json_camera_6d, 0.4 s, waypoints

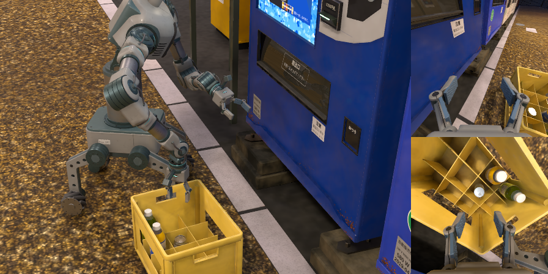R -101 225 2161, 1 87 49, -93 -17 31, 59. L 142 -96 2312, 63 64 -44, -74 33 -59, 87. Base. Camera 1561, -1 -87 -48
{"right": {"position": [-0.101, 0.225, 2.161], "rotation": [-0.356, 0.463, -0.811, -0.934, -0.169, 0.314], "gripper": 0.059}, "left": {"position": [0.142, -0.096, 2.312], "rotation": [0.229, -0.696, -0.681, -0.741, 0.329, -0.585], "gripper": 0.087}, "base": [0.000, 0.000, 0.000]}

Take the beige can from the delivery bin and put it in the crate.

{"done": true}
